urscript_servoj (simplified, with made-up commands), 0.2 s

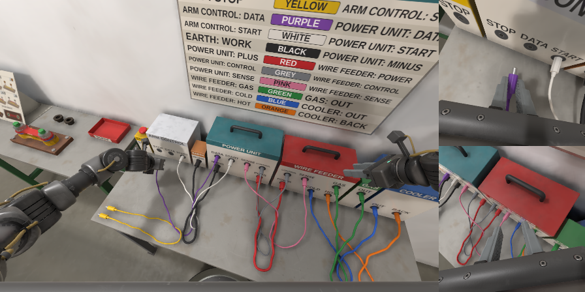R joints 66 88 -82 129 -42 -15 93, 434 -412 315, 51 28 -82, 47 -88 0, 34. L joints 36 35 -55 78 -37 -42 80, 610 279 78, 50 -7 -87, -14 -99 0, 15. Torso joints 930. Base. Head 0 51. Camera 126 0 820, 62 0 -78, 0 -100 0
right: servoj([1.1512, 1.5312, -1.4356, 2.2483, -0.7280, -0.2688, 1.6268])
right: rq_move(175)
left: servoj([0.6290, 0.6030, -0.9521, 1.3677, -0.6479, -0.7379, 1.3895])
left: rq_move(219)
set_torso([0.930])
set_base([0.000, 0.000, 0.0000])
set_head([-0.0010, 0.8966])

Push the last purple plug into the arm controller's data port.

right: servoj([1.1526, 1.5323, -1.4344, 2.2496, -0.7300, -0.2676, 1.6283])
left: servoj([0.6940, 0.5521, -1.0036, 1.2292, -0.6382, -0.6093, 1.2589])
left: rq_move(254)
set_base([0.000, 0.000, -0.0001])
